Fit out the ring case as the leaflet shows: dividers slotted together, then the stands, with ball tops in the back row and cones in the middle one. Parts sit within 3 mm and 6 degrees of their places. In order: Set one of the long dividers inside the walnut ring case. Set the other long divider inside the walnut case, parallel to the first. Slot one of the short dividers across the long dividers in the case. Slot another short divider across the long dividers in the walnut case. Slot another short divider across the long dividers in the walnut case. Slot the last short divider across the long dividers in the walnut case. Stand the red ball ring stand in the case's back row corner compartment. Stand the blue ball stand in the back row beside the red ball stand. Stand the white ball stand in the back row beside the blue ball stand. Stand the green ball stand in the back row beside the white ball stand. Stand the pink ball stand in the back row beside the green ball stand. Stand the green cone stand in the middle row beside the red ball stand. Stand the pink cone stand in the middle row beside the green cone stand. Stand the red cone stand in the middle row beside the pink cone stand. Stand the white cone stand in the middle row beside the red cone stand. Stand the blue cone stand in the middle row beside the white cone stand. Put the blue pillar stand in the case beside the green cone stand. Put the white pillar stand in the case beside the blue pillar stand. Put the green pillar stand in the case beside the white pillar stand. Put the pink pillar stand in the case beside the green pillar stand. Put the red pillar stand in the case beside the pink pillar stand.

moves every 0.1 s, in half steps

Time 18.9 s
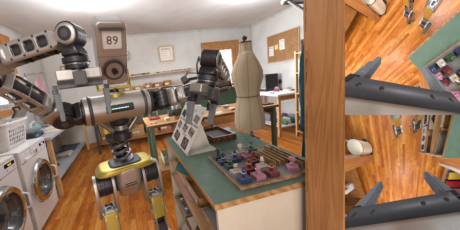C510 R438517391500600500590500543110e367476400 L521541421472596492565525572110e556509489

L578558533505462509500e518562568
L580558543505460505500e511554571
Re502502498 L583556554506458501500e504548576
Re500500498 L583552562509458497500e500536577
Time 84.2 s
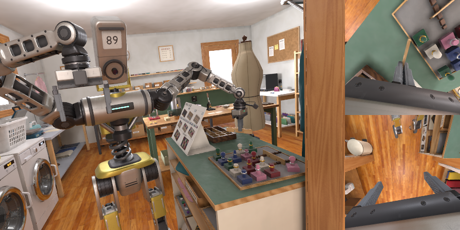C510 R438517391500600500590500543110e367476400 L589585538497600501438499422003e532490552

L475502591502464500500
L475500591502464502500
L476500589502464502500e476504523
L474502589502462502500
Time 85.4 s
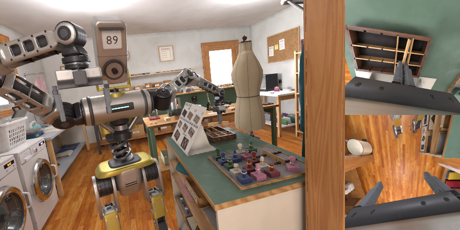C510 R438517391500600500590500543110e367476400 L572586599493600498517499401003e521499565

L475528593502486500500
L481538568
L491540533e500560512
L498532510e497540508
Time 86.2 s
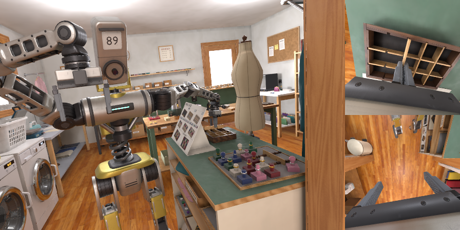C510 R438517391500600500590500543110e367477400 L568595614493600499523500403003e521517569

hold
hold
hold
L500502500
L500506500498498502500
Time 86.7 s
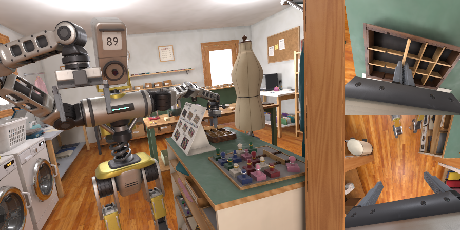C510 R438517391500600500590500543110e367477400 L568596614493600498523500403003e521517569

L500510500
L500512498500500500500e493514505
L502510500
L502510502
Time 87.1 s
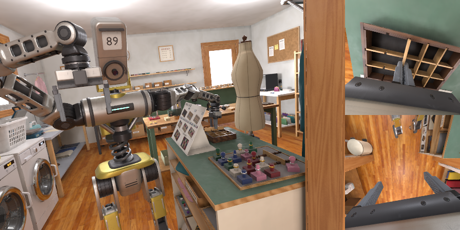C510 R437517391500600500590500543110e367477400 L568598614493600498523500403003e521521569

L502510500
L502510500
L500512500500500498500e493510505
L500512500501500494500e480502511
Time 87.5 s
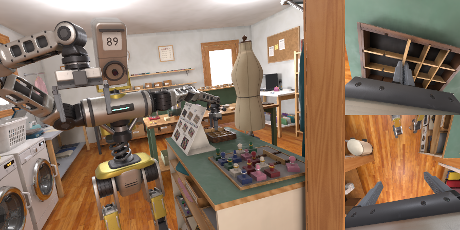C510 R437518391500600500590500543110e367477400 L569601614494600498523500403003e521523570

L500510500501500492500
L500510500502500490500
L498510500501500492500
L498510500
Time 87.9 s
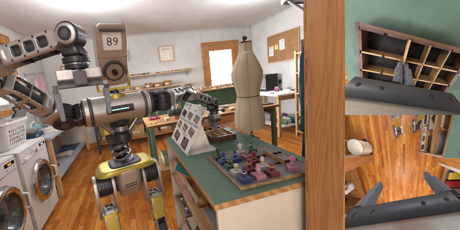C510 R438517391500600500590500543110e367477400 L568603613500600499523499403003e516522572

L500510500
L500512500
L500510500
L500508500
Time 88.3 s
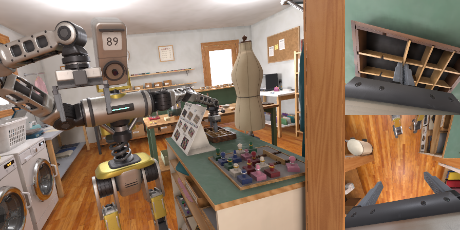C510 R438517391500600500590500543110e367477400 L568605614500600499523499403003e516524572

L500506500
hold
hold
L500502500
hold
hold
hold
L500500500
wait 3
L500500500500500500511
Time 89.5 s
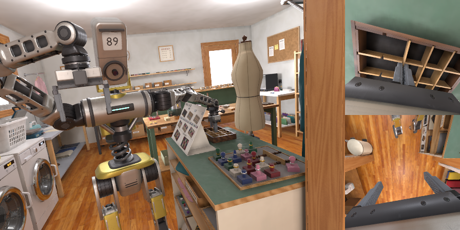C510 R438517391500600500590500543110e367477400 L568605614500600499523499403003e516524572

hold
hold
hold
hold
L500490500
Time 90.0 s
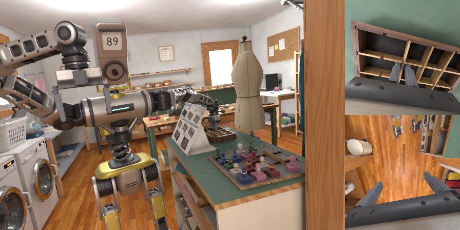C510 R438517391500600500590500543110e367477400 L568605614500600499523499403014e516524572

L500476500
L500452500
L500430500502500500500
L500420500
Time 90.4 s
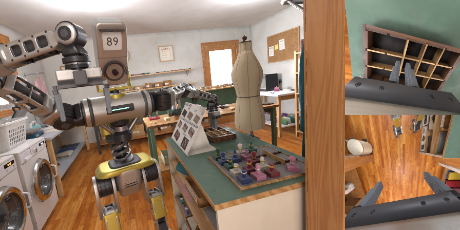C510 R438517391500600500590500543110e367477400 L568595614500600500523500403014e515516572

L498422500
L500440500
L500462498
L500484500
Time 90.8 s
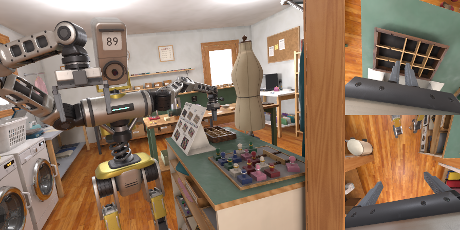C510 R438517391500600500590500543110e367477400 L568581613499600500523500403014e513508572

L500496500
hold
hold
B500500499
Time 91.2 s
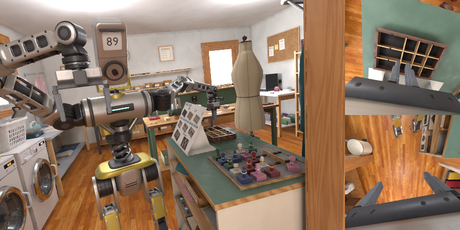C510 R438517391500600500590500543110e367477400 L568581613499600500523500403014e513507571

B500500491
B500500474
L502500498 B500500457
R498500500 B500500448
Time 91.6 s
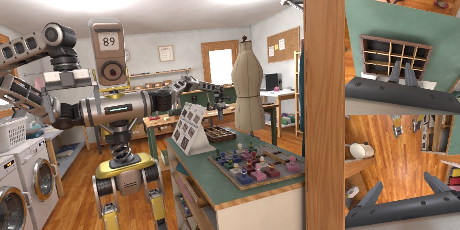C510 R428517391500600500594500534110e361477405 L580581600500600500514500401014e519508565

R498500500 L500500498 B500500447
L500500500 B500500455
B500500470
L500500502 B500500488
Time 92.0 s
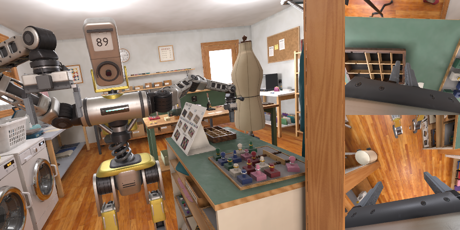C510 R416517392500600500597500523110e349477415 L591581581499600500502500400014e528508552

R502500500 L497500504
hold
hold
hold
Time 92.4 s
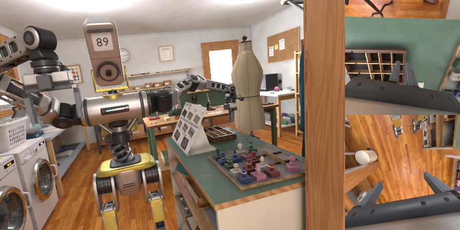C510 R416517392500600500597500523110e350477415 L591581582499600500502500400014e528507552

L504500476500502500497
L510502451500506500500
L513502431500516502500
L515504417499526504500
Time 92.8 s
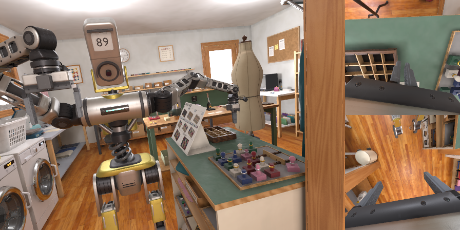C510 R416517392500600500597500523110e350477415 L593581570499600500493500400011e528504551

L516504415501532504500
L517502422501534504500
L514502425499534504500
L514504425499534504500
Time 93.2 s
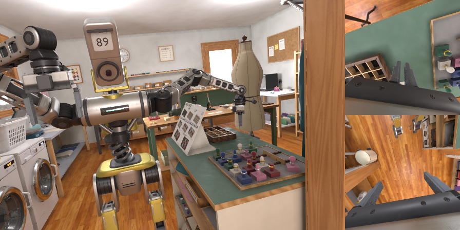C510 R416517392500600500597500523110e350477415 L596582552496600502468500405011e531500547

L514504427501534504500
L514504425501534504500
L514502427501534504500e521504481
L514502427502534502500
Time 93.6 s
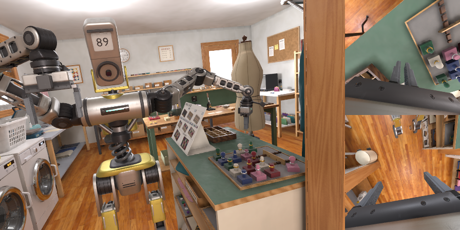C510 R416517392500600500597500523110e350477415 L599583536493600505444500417011e536499542

L516504428502534502500
L516504428504534503500
L514504425504534503500
L514502425501534504500
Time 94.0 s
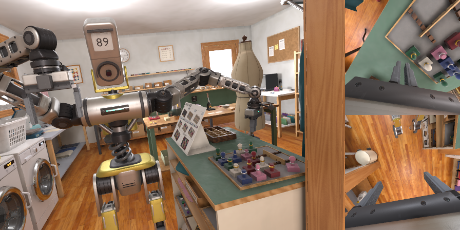C510 R416517392500600500597500523110e350477415 L602583519493599509424500435011e542500536

L516502428501534504500
L516504428504534503500
L514504425504534501500
L516502426504534501500
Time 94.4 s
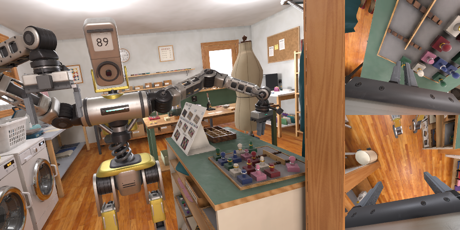C510 R416517392500600500597500523110e350477415 L605584503494599513410500457011e548503528

L516504426504534503500e528532464
L517506422502532502500e528538462
L519510418502526500500e527542456
L517518422502518498500
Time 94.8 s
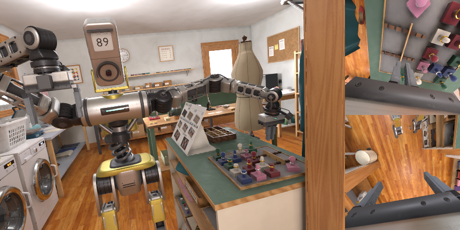C510 R416517392500600500597500523110e350477415 L609586485496599517402500478011e555511519

L510526447502510500500
L506528477
L503518492
hold
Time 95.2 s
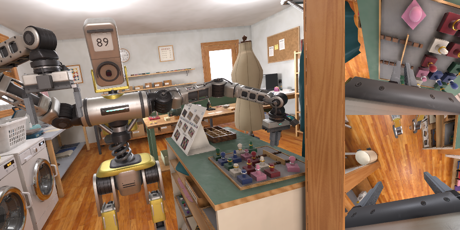C510 R416517392500600500597500523110e350477415 L610590480496598517402500481011e557517513

hold
hold
hold
L500518502
L500540502
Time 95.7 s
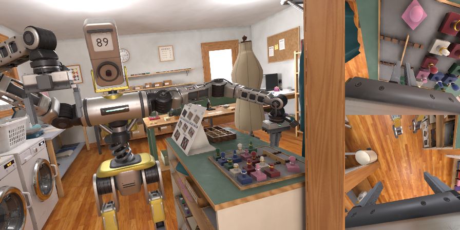C510 R416517392500600500597500523110e350477415 L610593480496598517402500481011e557517513

L500558502
L500564502
L500552500
L500532500
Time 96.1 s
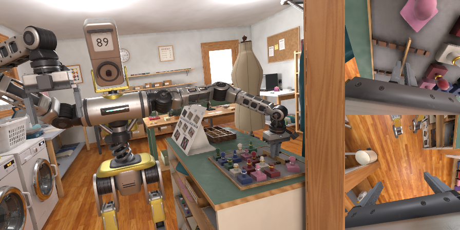C510 R416517392500600500597500523110e350477415 L610605480496598517402499481011e558521509

L500514500
hold
hold
hold
L500500500500500500489
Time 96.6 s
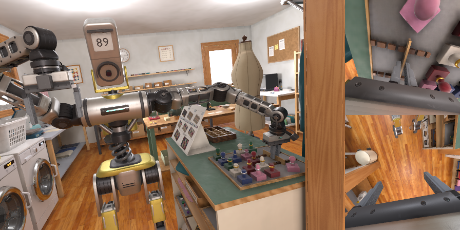C510 R416517392500600500597500523110e350477415 L610606480496598517402500481011e559522509

hold
hold
hold
L500488500
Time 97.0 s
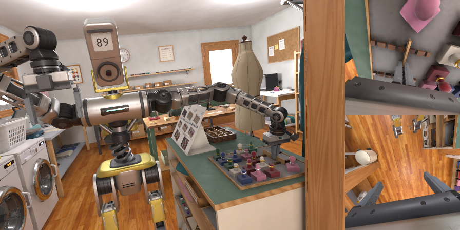C510 R416517392500600500597500523110e350477415 L610606480496598517402500481003e559522509

L500468500
L500444502
L497418508
L489414529500496500500
